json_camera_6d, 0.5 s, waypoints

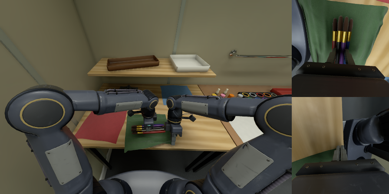R 143 243 521, 0 97 24, 0 24 -97, 2. L 10 176 575, 0 74 67, -6 -67 74, 28. Base. Head 0 42. Camera 549, 0 -74 -67
{"right": {"position": [0.143, 0.243, 0.521], "rotation": [1.000, 0.000, 0.001, 0.001, 0.244, -0.970], "gripper": 0.002}, "left": {"position": [0.010, 0.176, 0.575], "rotation": [-0.998, 0.038, -0.047, -0.061, -0.670, 0.739], "gripper": 0.028}, "base": [0.000, 0.000, 0.000], "head": [-0.001, 0.735]}

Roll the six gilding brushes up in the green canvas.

{"right": {"position": [0.143, 0.243, 0.521], "rotation": [1.000, 0.000, 0.001, 0.001, 0.244, -0.970], "gripper": 0.004}, "left": {"position": [0.010, 0.172, 0.580], "rotation": [-0.998, 0.039, -0.047, -0.061, -0.670, 0.739], "gripper": 0.025}, "base": [0.000, 0.000, 0.000], "head": [-0.001, 0.736]}
